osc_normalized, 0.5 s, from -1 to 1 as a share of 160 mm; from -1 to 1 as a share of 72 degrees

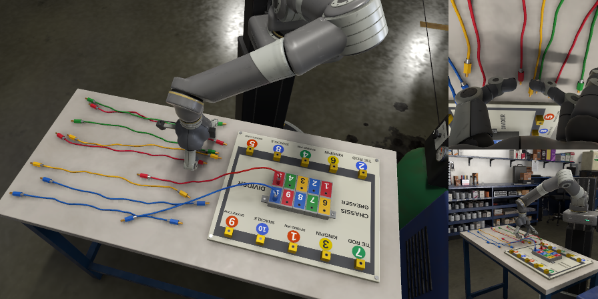R 326 -364 45, -5 2 -100, -90 42 5, 22, tips 0 -24 158, 30 125 157, 0 21 160, -30 125 157. Base. Camera 910 -408 919, -55 12 -83, 22 97 0

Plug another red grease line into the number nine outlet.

[0.005, 0.005, -0.107, 0.000, 0.000, 0.000, 0.71, 0.000, 0.000, 0.000, 0.000, 0.000, 0.000, 0.000, 0.000, 0.000, 0.000, 0.000, 0.000, 0.000, 0.000, 0.000]
